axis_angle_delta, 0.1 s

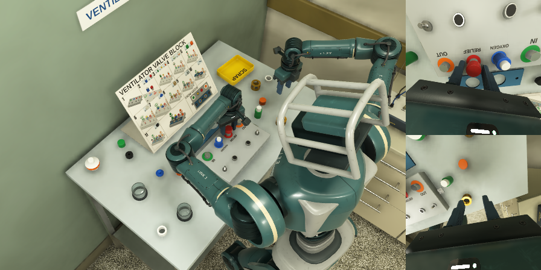R 440 -303 151, 0 -1 -100, 9 -100 1, 41. L 456 -37 67, 0 0 -100, 11 99 0, 39. Base. Camera -213 564 1299, 47 -33 -82, -59 -81 -1

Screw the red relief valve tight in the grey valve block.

left position: 0.0 0.0 -0.1; rotation: 0.00 0.00 1.00 27.0
base: 0.0 0.0 0.0
